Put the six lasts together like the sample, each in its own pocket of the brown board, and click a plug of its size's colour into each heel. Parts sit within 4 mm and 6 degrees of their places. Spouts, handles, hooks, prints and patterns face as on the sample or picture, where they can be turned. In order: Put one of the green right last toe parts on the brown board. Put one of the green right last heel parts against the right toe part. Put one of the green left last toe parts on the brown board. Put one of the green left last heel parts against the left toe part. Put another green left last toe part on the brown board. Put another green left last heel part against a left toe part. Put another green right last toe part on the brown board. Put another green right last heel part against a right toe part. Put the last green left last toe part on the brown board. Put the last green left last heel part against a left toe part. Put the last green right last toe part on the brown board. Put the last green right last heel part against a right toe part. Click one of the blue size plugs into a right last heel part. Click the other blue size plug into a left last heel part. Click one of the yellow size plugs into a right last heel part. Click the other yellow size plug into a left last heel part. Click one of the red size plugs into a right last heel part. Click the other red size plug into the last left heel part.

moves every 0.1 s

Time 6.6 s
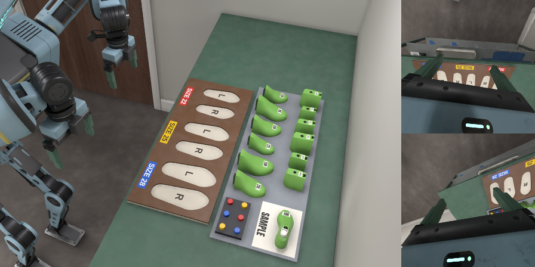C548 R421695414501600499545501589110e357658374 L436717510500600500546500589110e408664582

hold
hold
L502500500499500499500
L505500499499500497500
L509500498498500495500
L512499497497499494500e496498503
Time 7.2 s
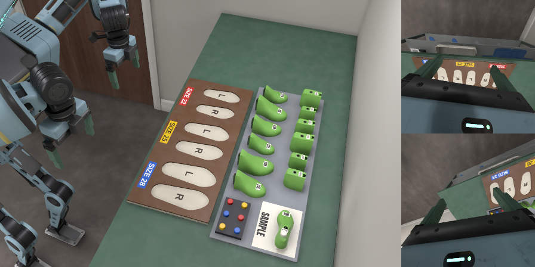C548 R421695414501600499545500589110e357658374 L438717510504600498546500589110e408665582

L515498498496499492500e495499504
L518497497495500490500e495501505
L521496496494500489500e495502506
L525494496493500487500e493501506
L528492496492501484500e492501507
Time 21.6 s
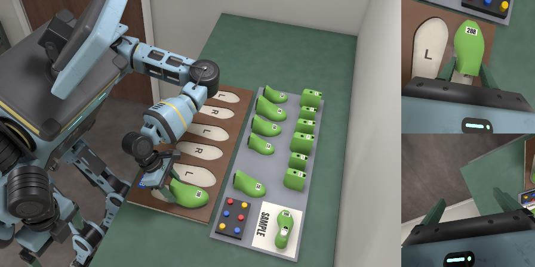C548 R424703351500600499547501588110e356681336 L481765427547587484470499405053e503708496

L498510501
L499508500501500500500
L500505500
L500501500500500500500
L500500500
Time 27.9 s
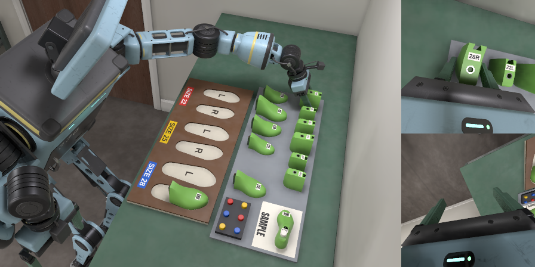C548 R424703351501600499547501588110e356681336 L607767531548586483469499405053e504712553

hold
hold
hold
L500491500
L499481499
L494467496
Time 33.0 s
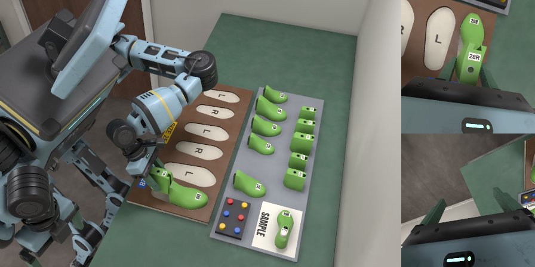C548 R424703351501600499547501588110e356681336 L470758432546588485470499405053e501696491

L501522500500501500500
L500519500
L500515500
L500511500
L500509500
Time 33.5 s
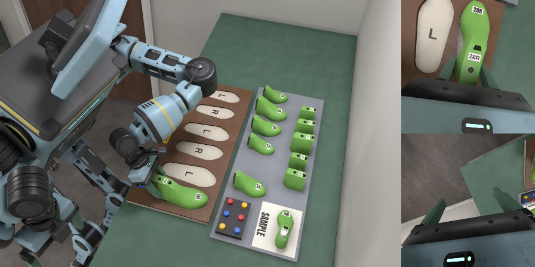C548 R424703351501600499547501588110e356681336 L470767432546588485469499405053e501702490

L500506500
hold
hold
L500503500500500500513
hold
hold
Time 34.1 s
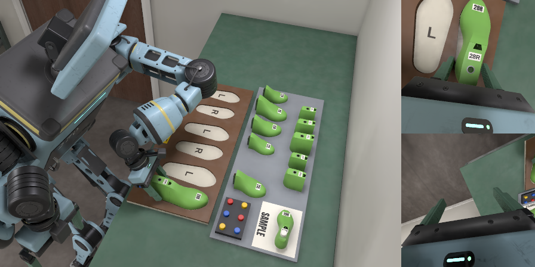C548 R424703351500600499547501588110e356681336 L470768432546587485469499405066e500703490

hold
hold
L500493500e500493500
L500485500e501487502
L502471502e502481506
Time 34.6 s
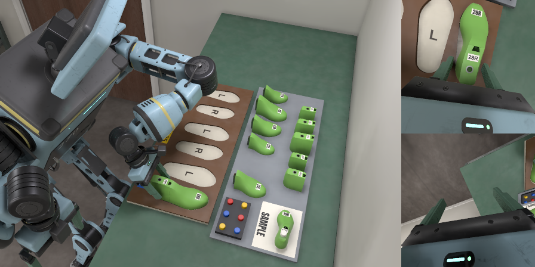C548 R424702351501600499547501588110e356681336 L470764432546587485469499405066e501700490

L504458505500500500503e504475512
L512456513e507473523
L522462523
L530476532
L536489537
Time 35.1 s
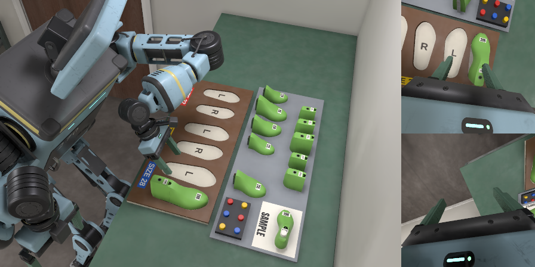C548 R424703351501600499547501588110e356681336 L481745443546587484469499405069e505689506

L538498539
L537501540e504502562
L537501540e499502563
L537501540e493505560
L537502540e489506560
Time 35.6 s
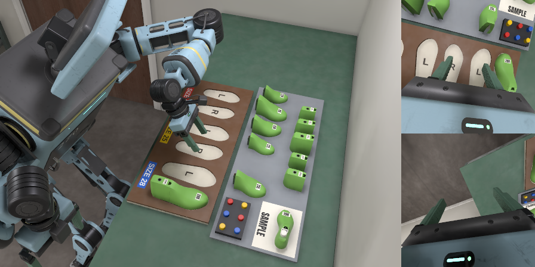C548 R424703351501600499547501588110e356681336 L500745463546587484469499405069e507690541

L537502540
L537500539
L537502540
L537501540
L537501540
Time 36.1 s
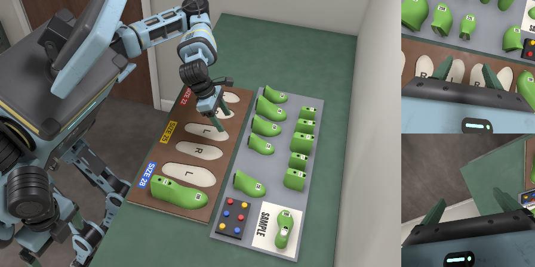C548 R424703351501600499547501588110e356681336 L523746487547587484469499405069e496696570

L537501540
L537501539e478504529
L537502539
L537501539
L537502540
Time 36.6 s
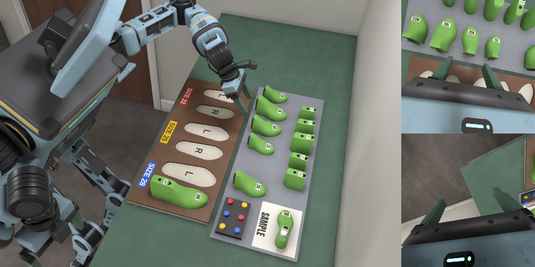C548 R424703351501600499547501588110e356680336 L543746508547587483469498405069e485699586

L537501540500500499500
L534501536
L529502531
L520505521
L510508511
